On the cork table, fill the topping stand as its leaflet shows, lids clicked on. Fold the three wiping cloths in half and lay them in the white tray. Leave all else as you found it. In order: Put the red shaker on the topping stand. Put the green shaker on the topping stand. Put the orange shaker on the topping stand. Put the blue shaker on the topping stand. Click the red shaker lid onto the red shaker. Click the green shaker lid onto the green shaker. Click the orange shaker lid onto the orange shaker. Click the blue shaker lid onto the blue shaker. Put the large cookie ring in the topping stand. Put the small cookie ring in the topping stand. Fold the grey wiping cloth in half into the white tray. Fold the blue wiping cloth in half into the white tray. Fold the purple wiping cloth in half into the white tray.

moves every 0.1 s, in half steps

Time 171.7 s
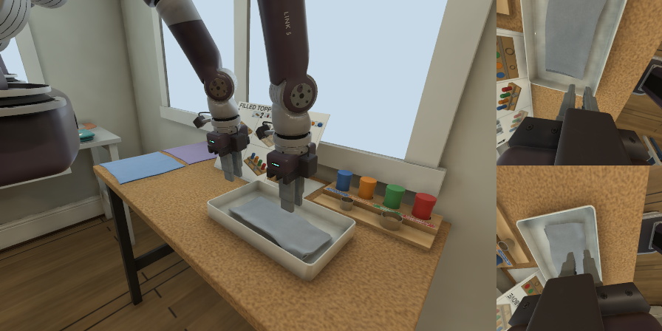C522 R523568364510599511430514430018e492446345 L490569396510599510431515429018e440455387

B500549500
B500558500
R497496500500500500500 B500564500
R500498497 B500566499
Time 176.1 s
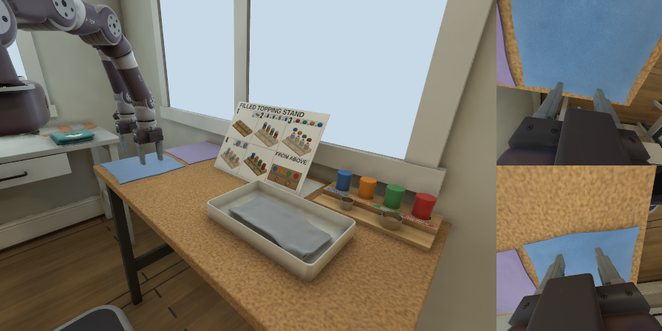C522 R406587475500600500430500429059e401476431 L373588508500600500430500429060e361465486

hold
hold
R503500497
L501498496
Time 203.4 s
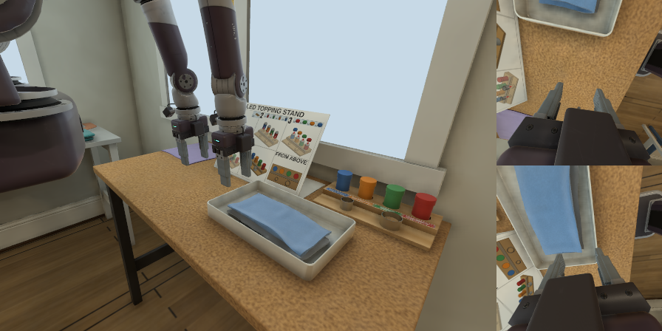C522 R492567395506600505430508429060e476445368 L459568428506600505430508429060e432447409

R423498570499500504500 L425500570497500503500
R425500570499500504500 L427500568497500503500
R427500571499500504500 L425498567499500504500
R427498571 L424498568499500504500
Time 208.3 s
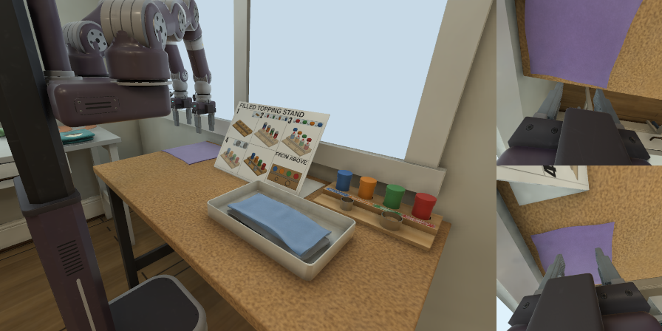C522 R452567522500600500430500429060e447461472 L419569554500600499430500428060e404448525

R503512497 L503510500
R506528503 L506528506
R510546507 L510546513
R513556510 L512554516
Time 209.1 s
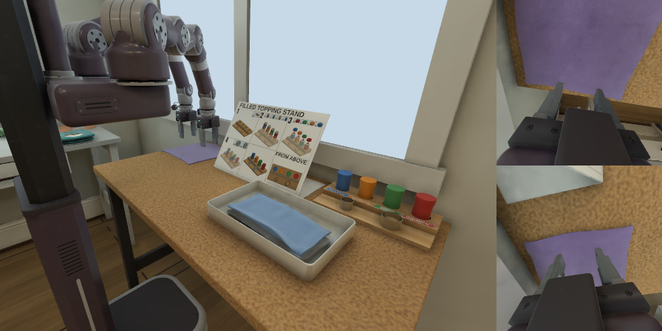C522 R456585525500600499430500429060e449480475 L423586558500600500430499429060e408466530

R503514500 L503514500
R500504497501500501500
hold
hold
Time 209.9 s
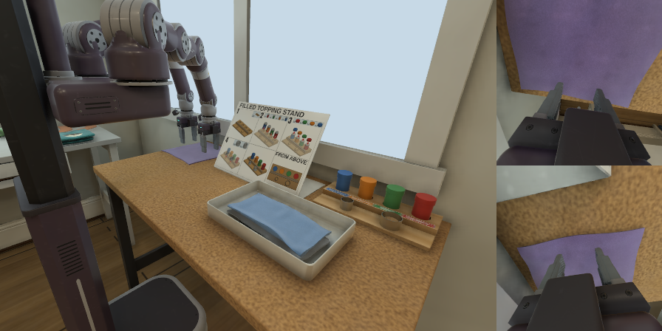C522 R456592526500600500430499429060e450489474 L423593559500600500430500429060e408473531

R500522497 L501520499
L500504497501500499500
hold
hold
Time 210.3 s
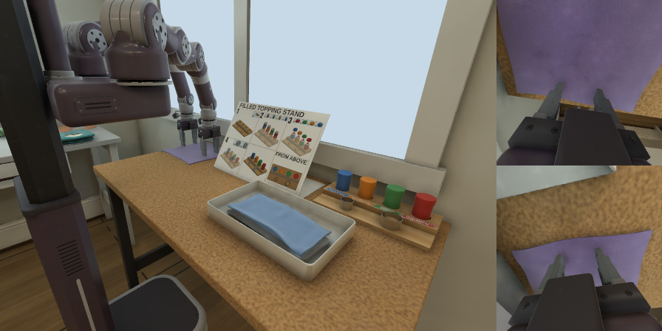C522 R456595526500600500430500429060e450492474 L423596559500600500430500429060e408476531

R500502497 L500504497
R500506497 L501508499
R500508497 L501510499
R500506497 L500508497
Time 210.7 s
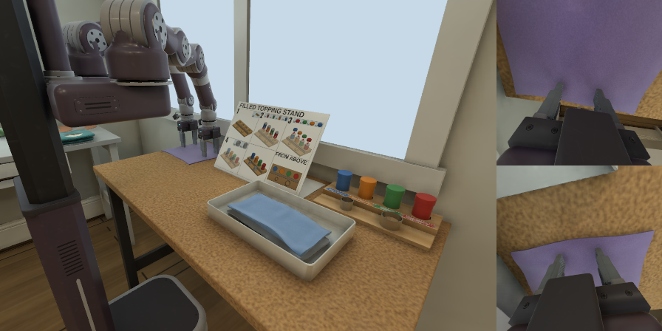C522 R456597526500600500430500429060e450493474 L423598560500600500430500429060e408477531

R500508497 L499508496
R500508497 L500508497
hold
L500502497
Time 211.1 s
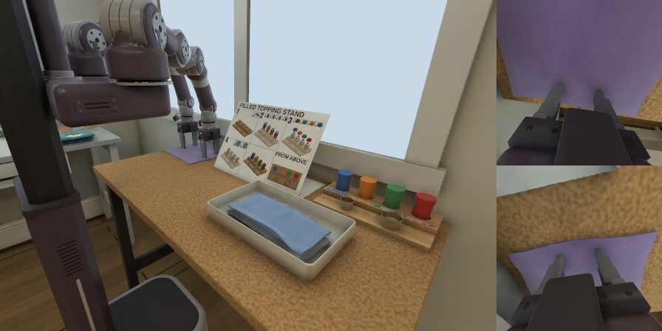C522 R456598526500600500430500429060e450495474 L423599559500600500430500429060e408479531

hold
hold
R500502497500500500497 L500502497500500500497
L500502497500500500496
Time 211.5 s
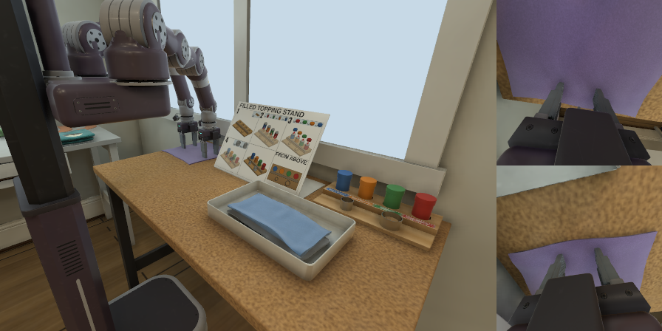C522 R456598526500600500430500429057e450495474 L423599559500600500430500429057e408479531

R500502497500500500497
L500502497500500500497
R499502496500500500497
L500502497500500500497
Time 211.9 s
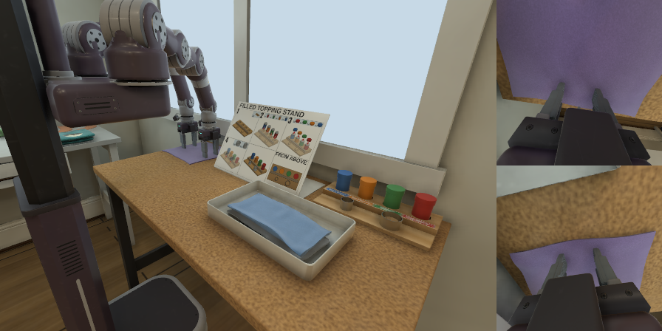C522 R456598526500600500430500429052e450496474 L423599559500600500430500429053e408479531

R499502496500500500497
L499502499500500500497
R500502497500500500497
L500502497500500500497
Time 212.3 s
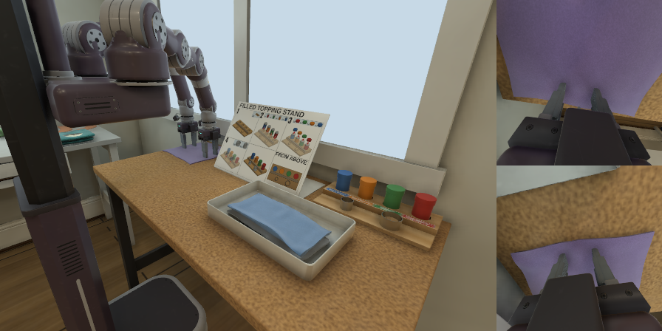C522 R456598526500600500430500429047e449496474 L423599559500600500430500429048e408479531

R500502497500500500497
L500502497500500500497
R500502497500500500497
L500502497500500500497
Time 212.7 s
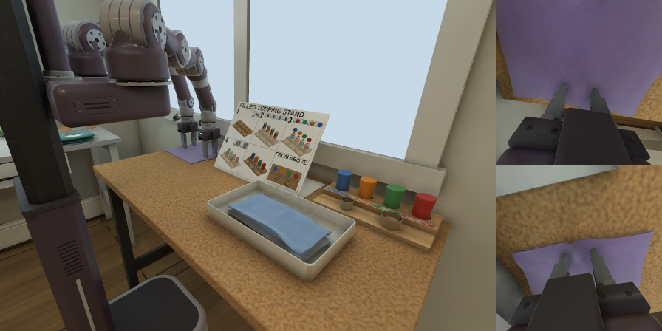C522 R456598526501600500430500429043e449496474 L423599559500600500430500429044e408479531

R499502496501500501497
L500502497500500500497
R500502494500500500497
L499502496500500500497
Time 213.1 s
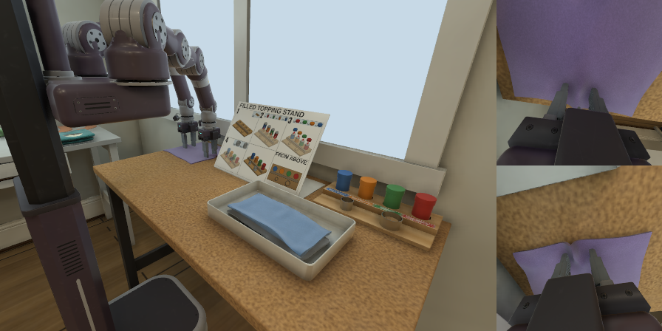C522 R456598526500600501430501429038e450495474 L423599560500600500430500429039e408479531

R500502497500500500497
L499502496500500500497
R501502496500500500497
L499502499500500500497
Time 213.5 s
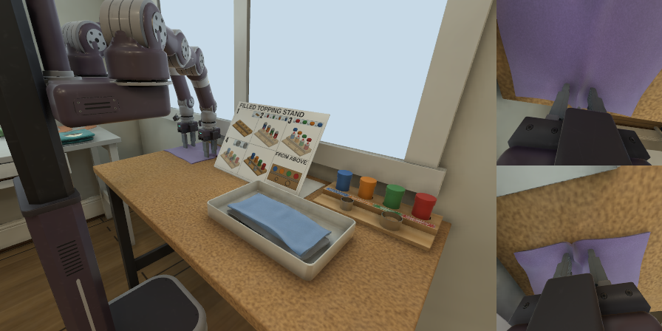C522 R456598526500600501430501429033e450495474 L423599559500600500430500429035e408479531

R500502497500500500497
L500502497500500500497
R499502496500500500497
L500502497500500500497
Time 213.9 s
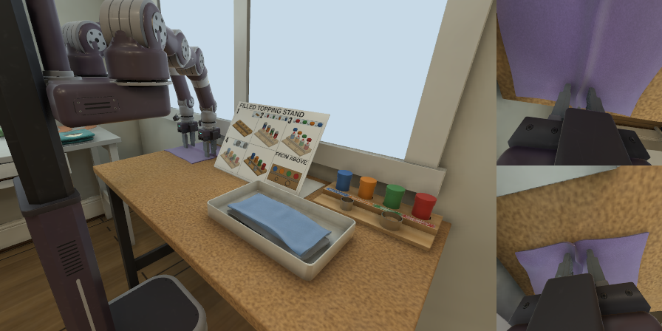C522 R456598526500600501430501429028e450495474 L423600560500600500430500429030e408479531

R500502494500500500497
L500502497500500500497
R501502496500500500497
L500502497500500500497
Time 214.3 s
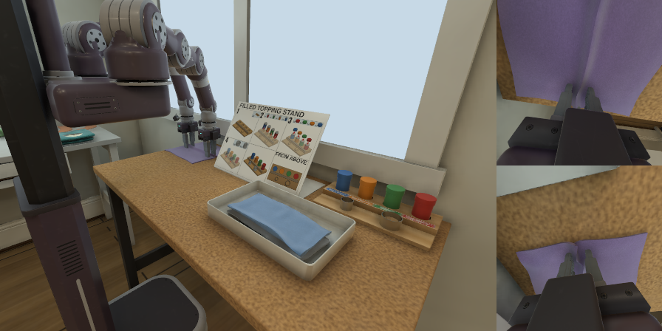C522 R456598526500600501430501429024e450495474 L423599560500600500430500429025e408479531

R500502497500500500497
L499502496500500500497
R500502497500500500497
L500502497500500500497
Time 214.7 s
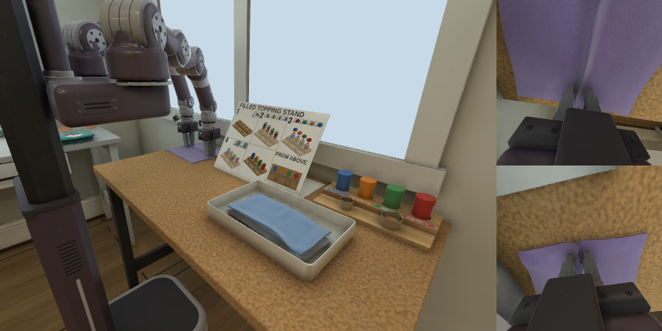C522 R456598526500600501430501429019e450495474 L423600559500600500430500429021e408479532

R500502494500500500497
L500502497500500500497
R500502494500500500497
L499502496500498500497
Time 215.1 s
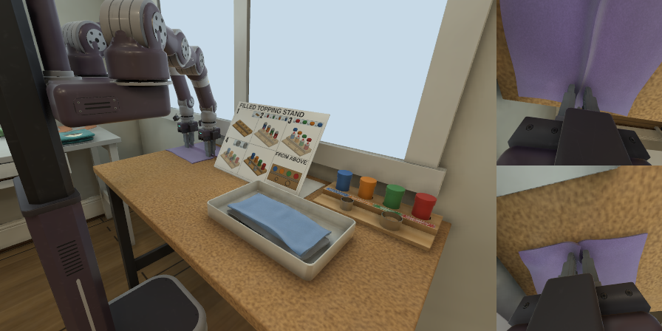C522 R456598526500600501430501429015e450495474 L423599560500600500430500429017e408479531

R500502494499500501497
L500502497500500500497
R500502494500500500497
L499502496500500500497
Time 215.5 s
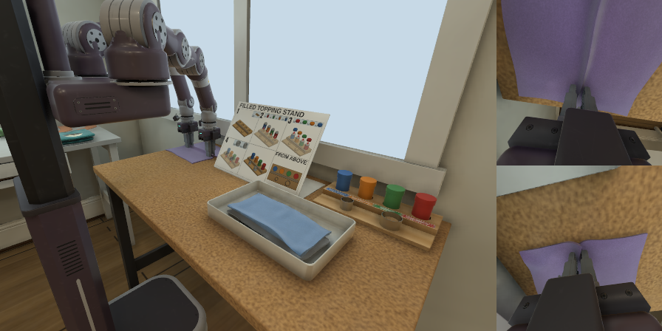C522 R456598526500600501430501429011e450495474 L423599560500600500430500429012e408479532

R500502494499500499497
L499502496500500500497
hold
L500502497501500501497
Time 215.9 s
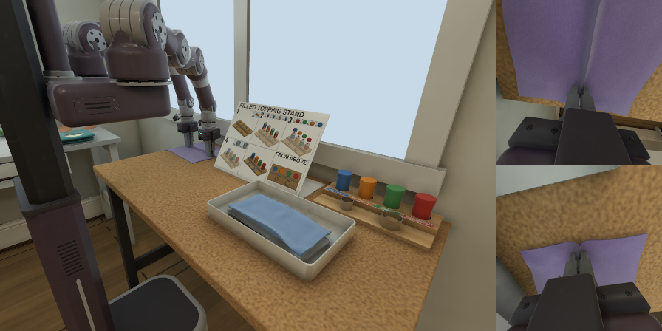C522 R456598526500600501430501429008e449495474 L423599560501600500430500429006e408479532

hold
L499502496500500500500
hold
hold
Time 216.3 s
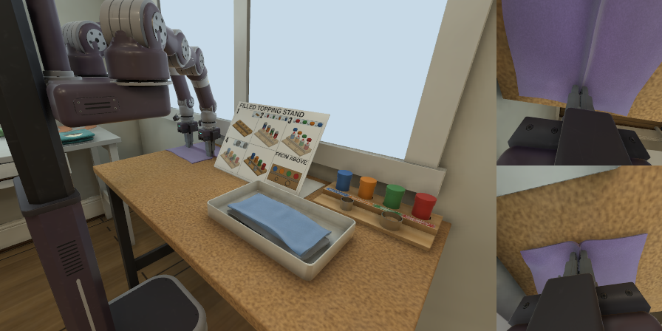C522 R456598526501600501430501429008e449495474 L423600560500600500430501429006e408479531

R500502494500500500497 L499502496500500500504
hold
hold
hold
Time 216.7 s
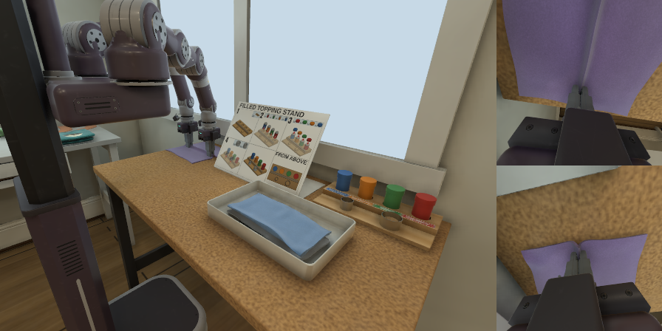C522 R456598526501600501430501429005e449495474 L423600560501600500430501429005e408479531

R500502494499500501497
R500502494499500501504
hold
hold
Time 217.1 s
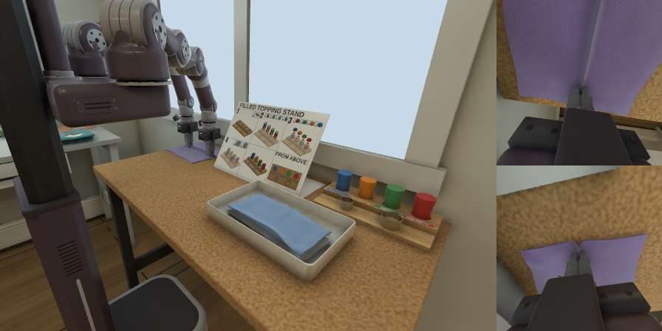C522 R456598526500600501430500428005e450495474 L423599560501600500430501429005e408479531

R500488494 L499488496
R500472494 L499470496
R500452494 L500452497
R500440494 L499440496
